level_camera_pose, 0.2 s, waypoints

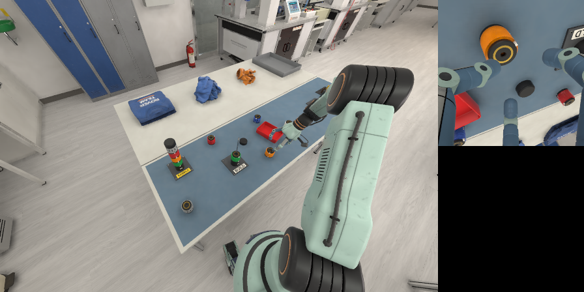R 315 629 504, -41 91 -2, -91 -41 -3, 58, tips 0 -21 146, 39 22 147, -39 22 147. Base. Camera 730, 0 79 62, 100 0 0
R579657376459591498409459497058t500500500i500500500m500500500 B500500500

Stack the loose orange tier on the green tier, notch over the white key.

R581665377460592498408460498058i500500501m500500501
